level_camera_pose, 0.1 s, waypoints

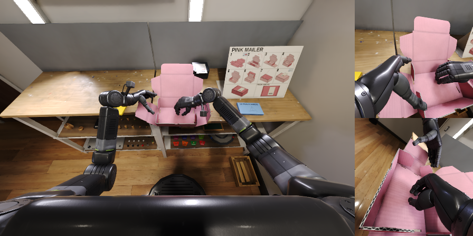R 20 567 419, -19 98 5, -96 -20 22, 12, tips 15 34 124, 21 60 125, 4 60 125, -12 61 122, -28 63 109. L -125 491 432, 71 70 -4, 5 -11 -99, 96, tips 15 25 116, 21 -118 118, 4 -119 117, -13 -120 114, -28 -115 94. Base. Head 0 54. Camera 587, 0 83 56, 100 0 0
R505642355481598505404480522012t500500500i500500500m500500500r500500500l500500500 L469623358571570496505489401096t500500500i500500500m500500500r500500500l500500500 B500500500 E500500

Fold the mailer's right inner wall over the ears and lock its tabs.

R506645355481598505404481522021t498491502r500501500l500500501 L471629359571570496505489401096i500496497m500499500l500499499 E503500
